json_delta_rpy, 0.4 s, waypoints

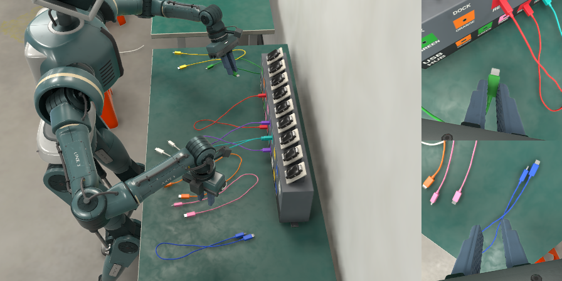R 405 -371 177, 4 6 -100, 83 -56 0, 24. L 509 221 150, 33 -33 -89, -71 -71 0, 13. Base. Camera 422 -1351 1427, 0 69 -72, 100 -3 -2

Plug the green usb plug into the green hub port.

{"right": {"position": {"x": 0.0, "y": 0.0, "z": 0.2}}, "left": {"position": {"x": 19.1, "y": -42.7, "z": 2.1}, "rotation": {"roll": 0.0, "pitch": 0.0, "yaw": 27.8}, "grip": 0.00}, "base": {"forward": 0.3, "left": 0.0, "turn_left": 0.0}}
